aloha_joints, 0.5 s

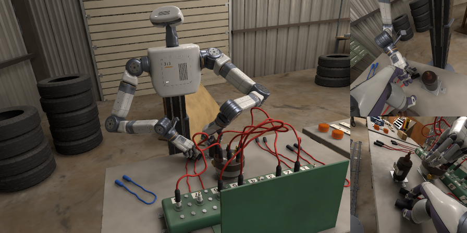R joints 11 29 -50 116 36 -58 7, 360 2 16, -13 17 -98, 63 78 5, 13, tips 15 32 124, 24 60 126, 7 61 125, -10 40 62, -21 40 56. L joints 53 31 -60 90 95 -97 -65, 442 108 126, -16 16 -97, 53 85 5, 32, tips 15 -23 124, 24 -70 125, 6 -70 125, -10 -40 66, -21 -40 59. Torso joints 821. Base. Camera 1413 -164 674, -92 9 -37, 14 99 -9
[0.922, 0.538, -1.045, 1.564, 1.651, -1.687, -1.128, 0.33, 0.015, -0.023, 0.124, 0.024, -0.070, 0.125, 0.006, -0.070, 0.125, -0.010, -0.040, 0.066, -0.021, -0.040, 0.059, 0.200, 0.513, -0.873, 2.019, 0.622, -1.012, 0.114, 0.14, 0.015, 0.032, 0.124, 0.024, 0.060, 0.126, 0.007, 0.061, 0.125, -0.010, 0.040, 0.062, -0.021, 0.040, 0.056, 0.821, 0.000, 0.000, 0.000]

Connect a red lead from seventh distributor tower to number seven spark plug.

[0.922, 0.537, -1.046, 1.566, 1.650, -1.687, -1.124, 0.34, 0.015, -0.023, 0.124, 0.024, -0.070, 0.125, 0.005, -0.070, 0.125, -0.010, -0.040, 0.066, -0.021, -0.040, 0.059, 0.194, 0.599, -0.842, 2.115, 0.716, -0.981, 0.074, 0.00, 0.017, 0.044, 0.121, 0.023, 0.053, 0.124, 0.006, 0.056, 0.123, -0.010, 0.041, 0.057, -0.021, 0.040, 0.053, 0.821, 0.000, 0.000, 0.000]
